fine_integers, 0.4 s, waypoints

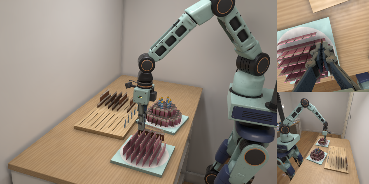R 453 276 96, 0 0 -100, -8 -100 0, 1. Base. Camera 212 1281 669, 24 -90 -37, -96 -28 6
45287,27575,9569,-31369,1256,20,136,0,0,0

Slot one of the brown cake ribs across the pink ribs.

45281,27596,8559,-31367,1257,19,0,0,9,0
